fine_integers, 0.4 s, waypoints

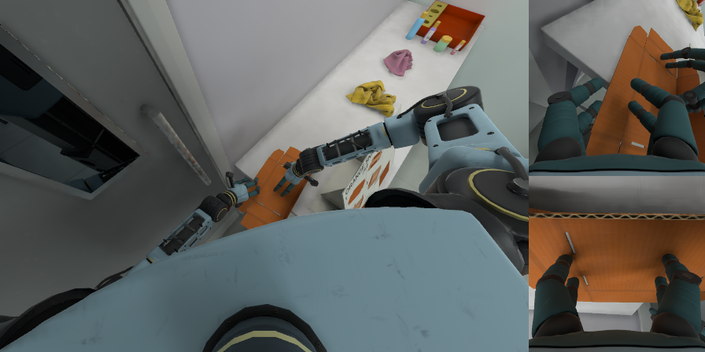R 363 -198 18, 20 18 -96, -68 74 0, 112, tips 19 -67 130, 19 68 130, -19 66 131, -19 -66 131. L 383 -47 24, 45 -65 -61, -42 -76 50, 35, tips 19 26 131, 19 -26 131, -19 -28 131, -19 25 131. Base. Head -17 66. Camera 108 -17 717, 39 -12 -91, -30 -95 0
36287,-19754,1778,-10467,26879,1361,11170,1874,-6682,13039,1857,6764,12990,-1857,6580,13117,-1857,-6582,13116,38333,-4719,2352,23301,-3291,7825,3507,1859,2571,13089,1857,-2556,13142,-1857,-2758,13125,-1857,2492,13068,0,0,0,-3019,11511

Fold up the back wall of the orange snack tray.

36244,-19861,1022,-10427,26765,1130,10318,1975,-6269,13233,1857,5900,13385,-1857,6567,13123,-1857,-6567,13123,36722,-5799,5041,24090,-6010,8614,3523,1859,2525,13111,1857,-2588,13148,-1857,-2359,13062,-1857,2515,13071,12,0,3,-3000,11490
